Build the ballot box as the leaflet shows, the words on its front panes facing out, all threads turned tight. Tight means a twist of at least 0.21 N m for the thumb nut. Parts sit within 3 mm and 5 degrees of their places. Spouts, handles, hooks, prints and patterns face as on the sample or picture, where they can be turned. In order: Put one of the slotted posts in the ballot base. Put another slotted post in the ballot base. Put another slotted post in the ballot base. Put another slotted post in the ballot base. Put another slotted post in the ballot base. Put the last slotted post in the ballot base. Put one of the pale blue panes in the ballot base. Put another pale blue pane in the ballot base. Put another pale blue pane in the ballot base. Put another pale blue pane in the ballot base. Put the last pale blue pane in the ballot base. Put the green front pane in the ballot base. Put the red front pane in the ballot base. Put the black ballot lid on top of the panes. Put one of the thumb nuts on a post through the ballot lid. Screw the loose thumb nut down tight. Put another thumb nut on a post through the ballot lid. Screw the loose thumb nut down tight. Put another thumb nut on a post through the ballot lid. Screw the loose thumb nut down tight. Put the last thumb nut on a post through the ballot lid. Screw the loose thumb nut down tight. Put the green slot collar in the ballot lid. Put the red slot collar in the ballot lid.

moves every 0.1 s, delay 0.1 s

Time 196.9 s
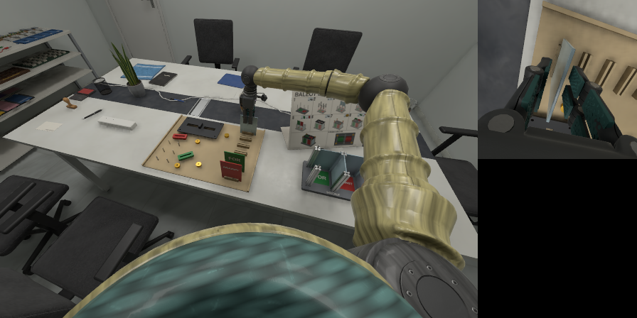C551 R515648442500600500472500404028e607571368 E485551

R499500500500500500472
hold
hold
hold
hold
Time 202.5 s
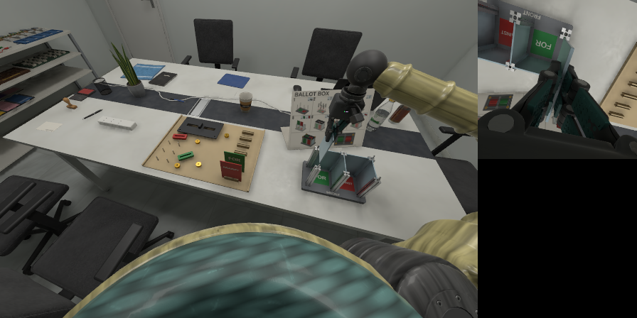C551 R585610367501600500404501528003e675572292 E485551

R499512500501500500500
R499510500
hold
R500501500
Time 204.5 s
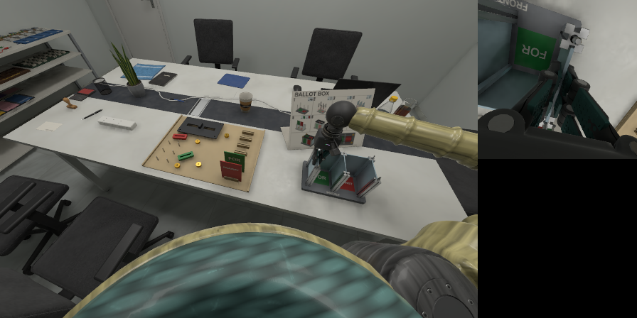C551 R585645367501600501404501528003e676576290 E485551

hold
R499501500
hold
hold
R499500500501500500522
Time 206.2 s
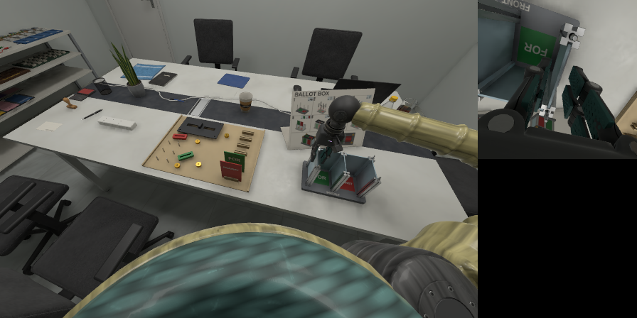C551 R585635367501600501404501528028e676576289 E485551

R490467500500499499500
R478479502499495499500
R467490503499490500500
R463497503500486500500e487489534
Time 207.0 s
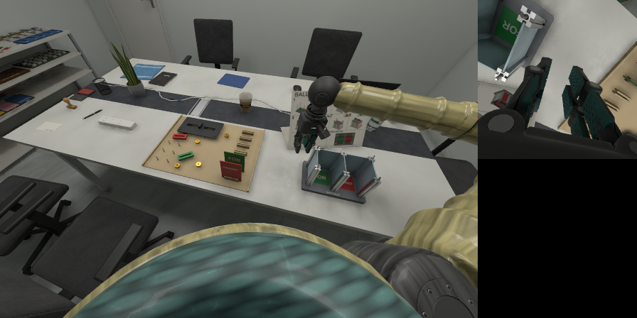C551 R560625369501600501400501494028e666566313 E485551

R463501503500481500500
R463501503499481501500e479493532
R463501502499482501500
R464502502500482501500
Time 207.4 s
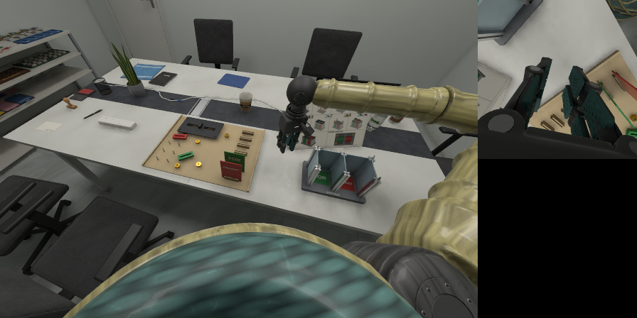C551 R544626371501600501406501466028e656562328 E485551

R464501503500482501500
R463500503500482500500
R464501503500482500500e472495529
R463501502500481501500e472496527
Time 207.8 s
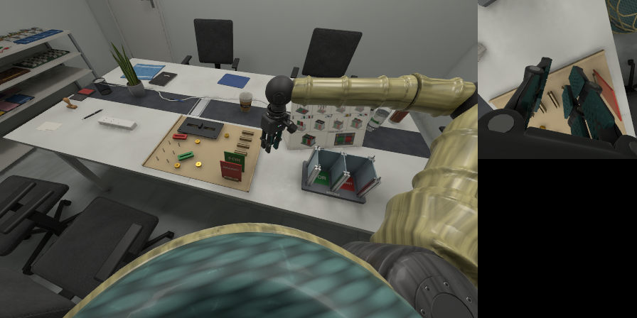C551 R528626372501600501419501441028e643558342 E485551

R464501502500482501500e471496526
R464500503500482500500e469496526
R463501503500482500500
R463501503500482501500
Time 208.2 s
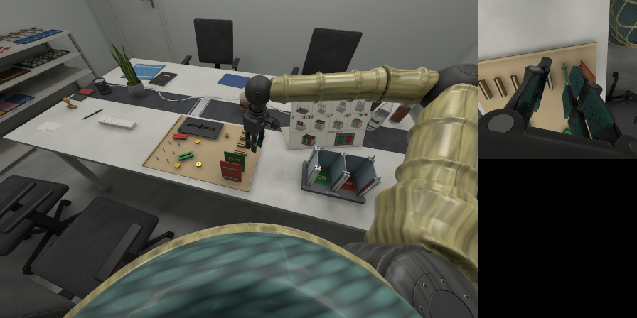C551 R512627374500600500438500421028e629556353 E485551

R466501502500482501500
R474501502500483500500e476501516
R481502501500484500500
R484507501500488501500
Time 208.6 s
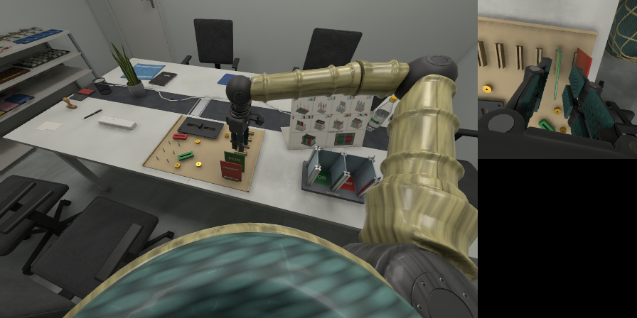C551 R500628375500600500461500408028e618556361 E485551

R485512501500491501500
R490514501500493500500
R495512500501495500500
R498507499
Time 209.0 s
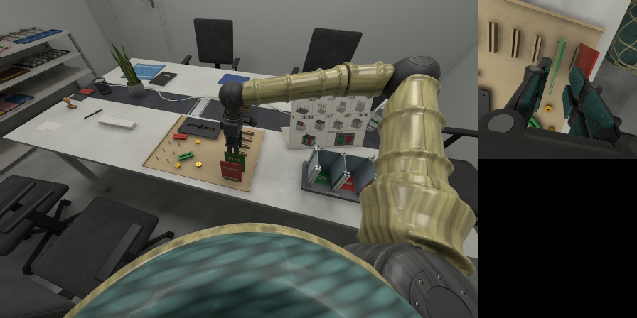C551 R496633375500600500472500404028e613557364 E485551

R500502499500499501500
hold
hold
R500504500e498506501
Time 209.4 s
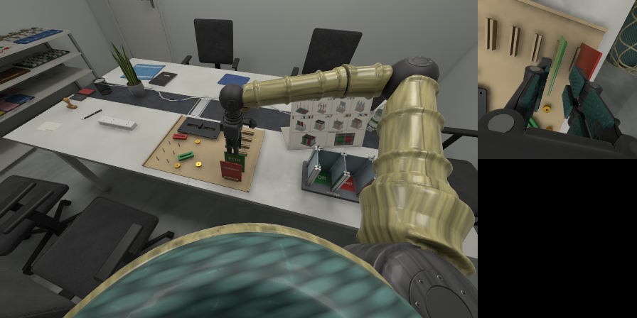C551 R495634375499600500473500404028e614558364 E485551

R500509501500500499500
R500515502
R499520502500501500500
R499523501e496513503
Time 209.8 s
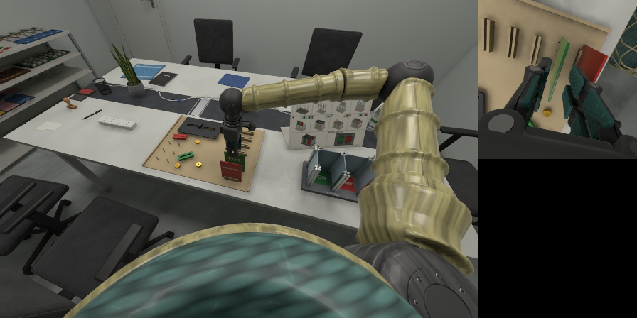C551 R495640376500600500472500404028e613561365 E485551

R500521500
R500516500
R500510500
R500505500
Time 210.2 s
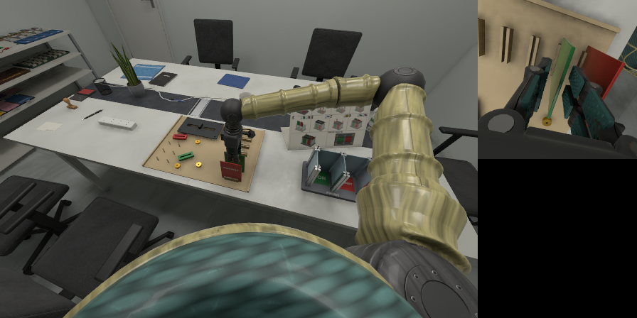C551 R495648376500600500472500404028e612565365 E485551

hold
hold
R499499499500500500472
hold
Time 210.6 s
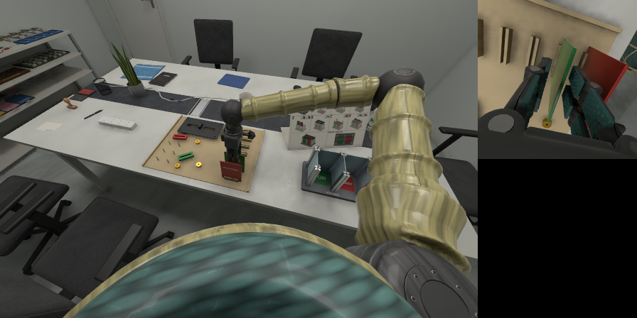C551 R495648376500600500472500404028e612565365 E485551

hold
R500500500
hold
hold
hold
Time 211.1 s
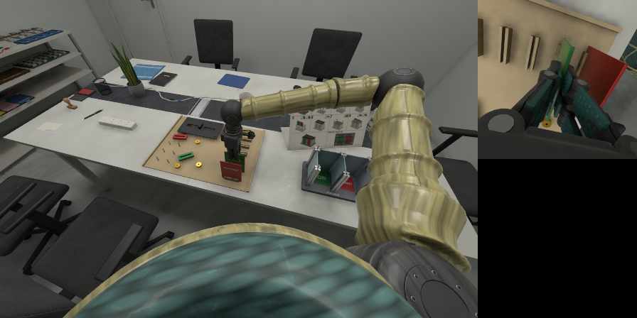C551 R495648376500600500472500404003e612565365 E485551

hold
R500497500
R500494500
R500492500
R499492500
R499490500e501498499
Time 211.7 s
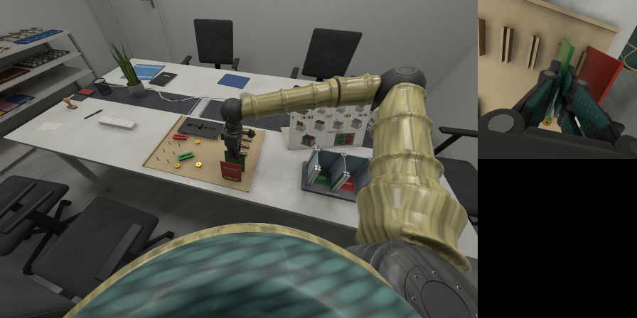C551 R495646376500600500472500404003e612563365 E485551

R500487500e500498499
R500478499e501491498
R499468500e502483497
R499459500500500499500e501481497
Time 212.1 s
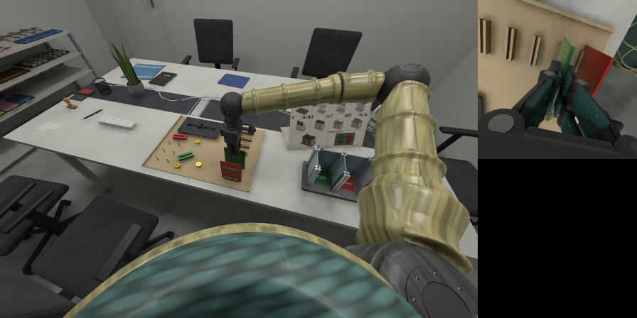C551 R495637376500600500472500404003e613559364 E485551

R500451500e501478496
R503449499e505477493
R507449499e510477490
R516452498e518481486
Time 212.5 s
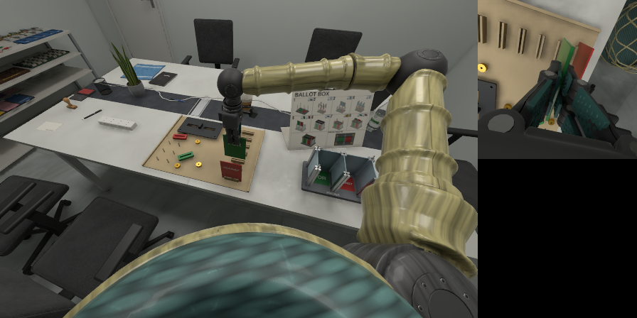C551 R497616376500600500472500404003e616549361 E485551

R527458497e524487482
R538469496e535494476
R545479495e540501472
R549488494e542507469
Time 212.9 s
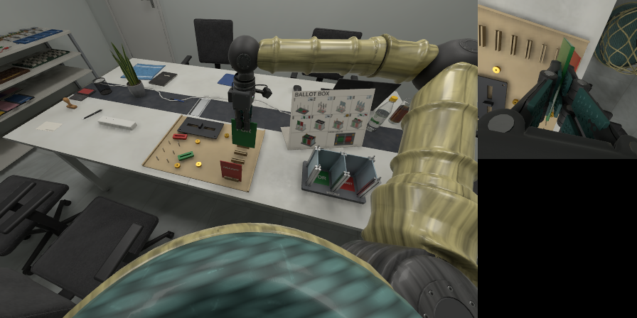C551 R510600374500600500472500404003e630546351 E485551

R551495494e544511466
R552500494e544514463
R552501494e541516462
R552500494e539517460
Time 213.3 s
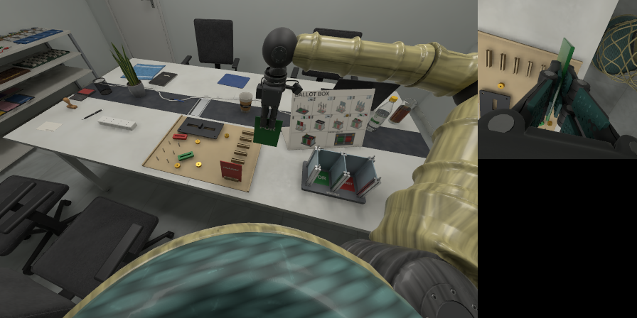C551 R532598371500600500472500404003e649552335 E485551

R552500494e537517458
R552500493501500499500e535519456
R551500491e531520456
R549500487
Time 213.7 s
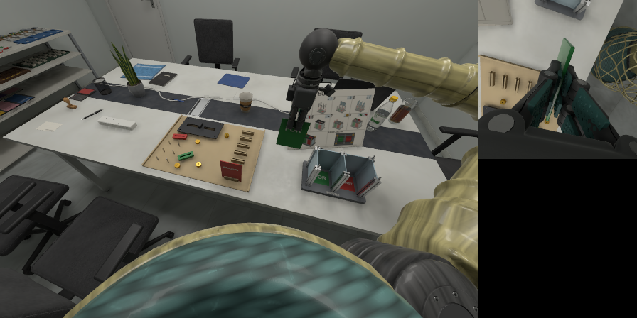C551 R556598368500600501472501404003e664560315 E485551

R548500484
R547500479
R546500475
R543500474
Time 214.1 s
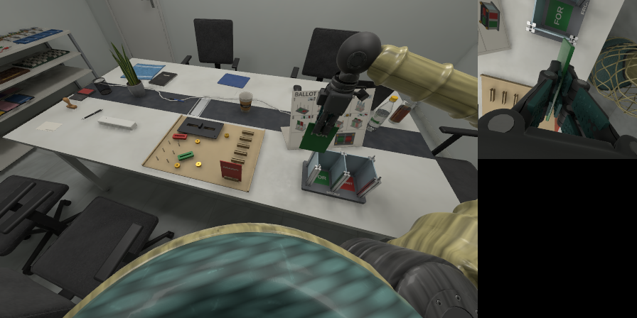C551 R577598360500600501472501404003e675570293 E485551

R539502475
R529509481
R519516487
R510517493
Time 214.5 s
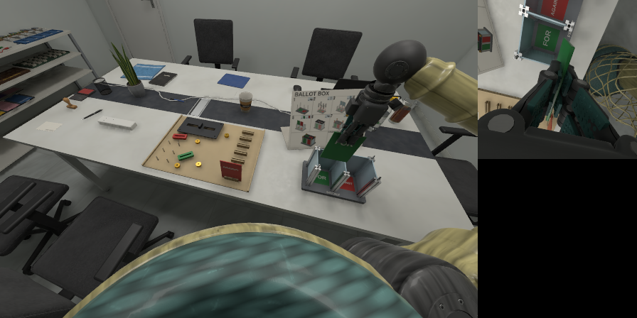C551 R592600351501600501472501404003e680580276 E485551

R504513497500500500500
R500507499
hold
hold
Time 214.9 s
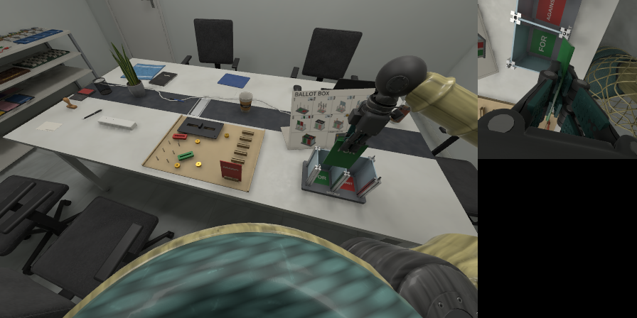C551 R594605349501600501472501404003e680581273 E485551

hold
R499505500
R499511500500500501500
R499514500
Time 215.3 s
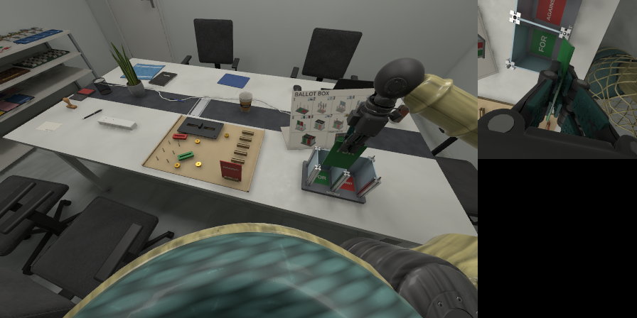C551 R594608350500600501472501404003e680582272 E485551

R499514499500500501500
R499512499e502499493
R499509500
R499505500
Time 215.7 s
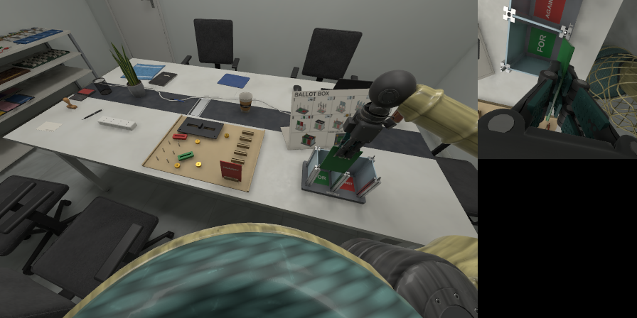C551 R594614350499600501472501404003e681582270 E485551

hold
hold
hold
R500504500
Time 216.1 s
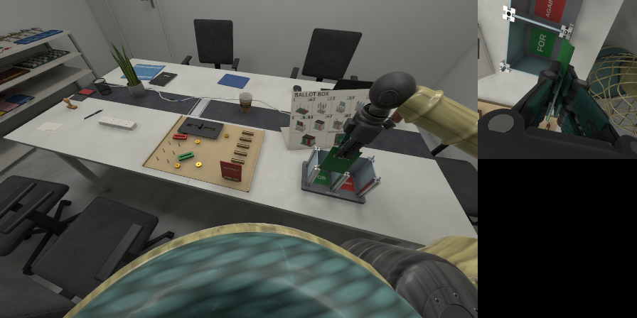C551 R594614350499600501472501404003e681582270 E485551

R500504501
hold
R500503501
hold
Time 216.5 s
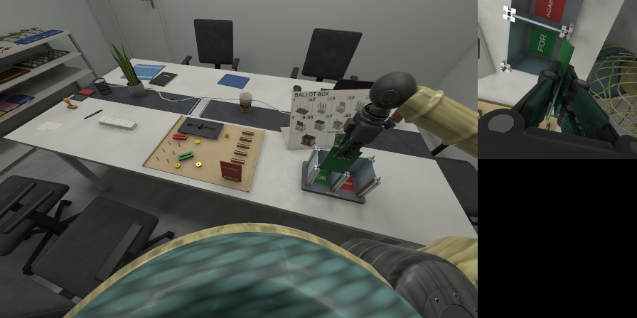C551 R594614350498600501472501404003e681583270 E485551

hold
R499503499
hold
R499503499
hold
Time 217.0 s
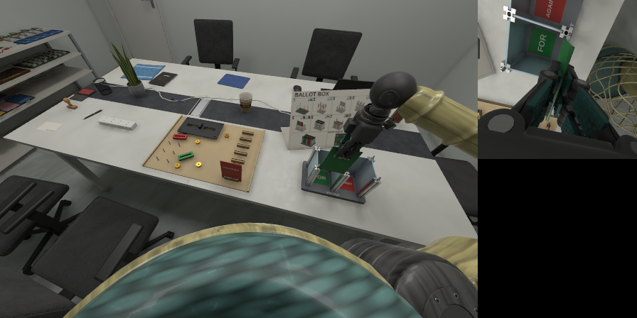C551 R594614350498600502472501404003e681583270 E485551

R499503499
hold
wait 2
R500501500
R499498500
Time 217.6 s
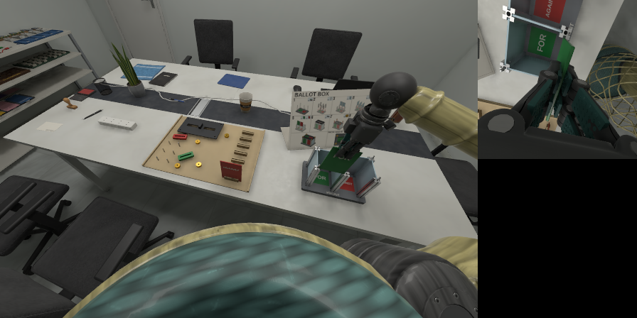C551 R594614349499600501472501404003e681583269 E485551

R499496501
R498494501
hold
hold
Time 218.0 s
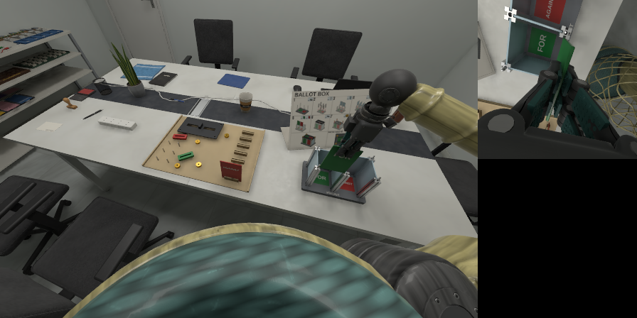C551 R594612350499600501472501404003e681582271 E485551

hold
R500502499
R500504499501500501500
R499505499
R499505500
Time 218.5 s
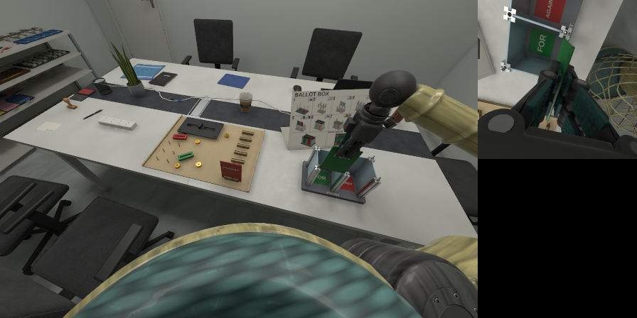C551 R594613349499600502472501404003e681583269 E485551

R499504500
hold
hold
R499504501
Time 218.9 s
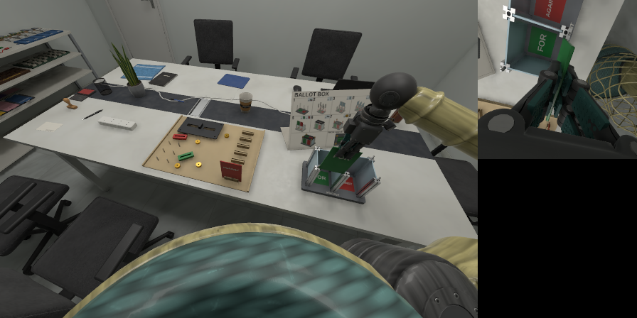C551 R594614350498600502472502404003e681583269 E485551

R498503501
R498503501
R498504501
R498504501
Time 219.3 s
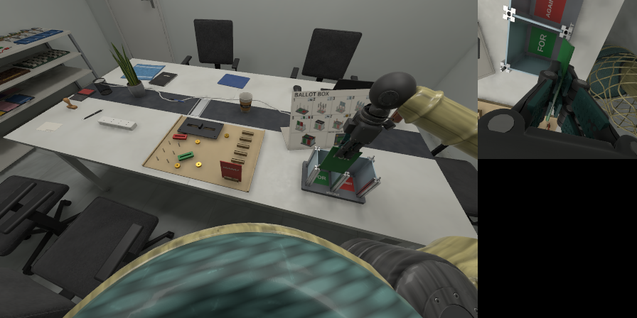C551 R594614350499600502472501404003e681583270 E485551

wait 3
R497504501
hold
R497504501
hold
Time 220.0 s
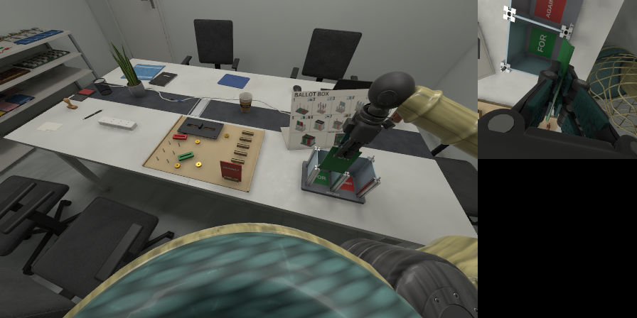C551 R594614350499600502472501404003e681582271 E485551

hold
R498502500
R499499500
R499497500
R500495500
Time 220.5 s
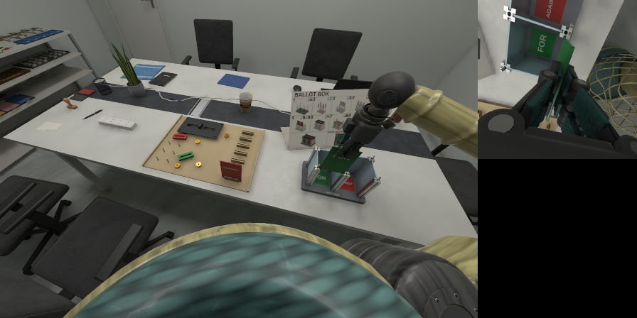C551 R594613350499600501472501404003e681582270 E485551

R499495499
R499498499
hold
hold
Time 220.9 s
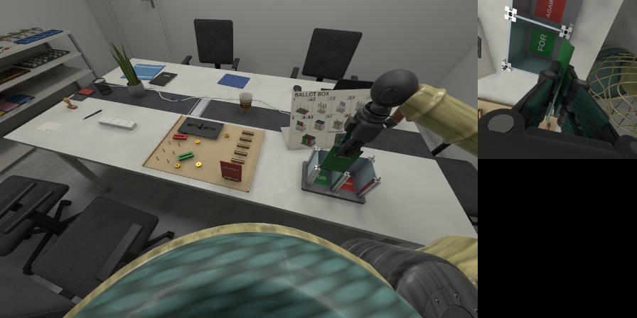C551 R594612350499600502472501404003e681583270 E485551

R499502500
R498505500500501501500
R498506500
R499505500501500501500
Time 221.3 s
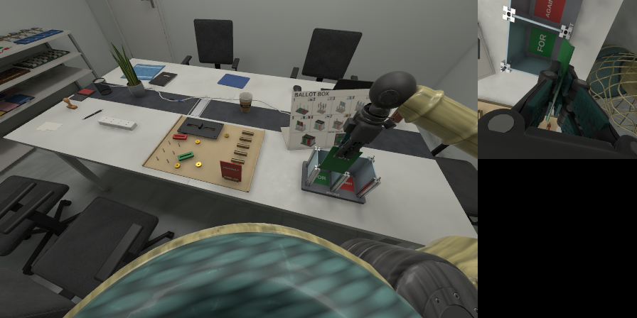C551 R594614350499600501471501404003e681583270 E485551

R498504500
hold
R498504501
hold
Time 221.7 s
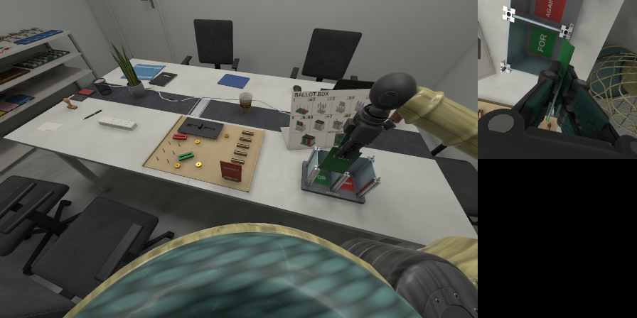C551 R594614350498600502471502404003e681583269 E485551

hold
hold
R497504502
hold
R496504502
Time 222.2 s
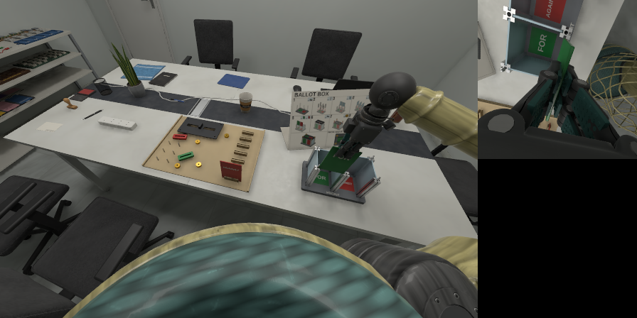C551 R594614350499600502471501404003e681583270 E485551

hold
hold
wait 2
R496505502
R495505502
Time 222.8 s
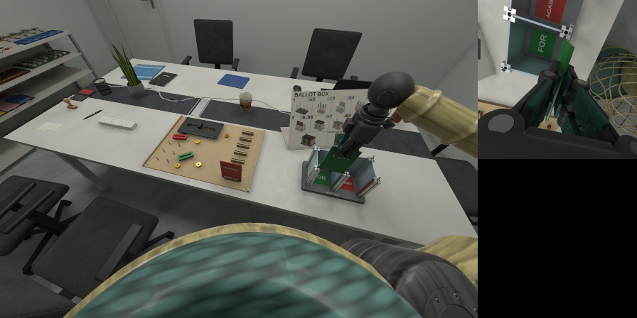C551 R593613350499600502471501404003e680582271 E485551

R495505502
hold
hold
R497503501
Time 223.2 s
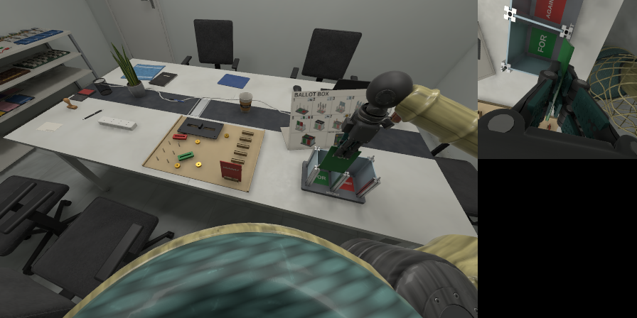C551 R593613350500600501471501404003e680582272 E485551

R498501500
R499498499
R500496499
R500496499
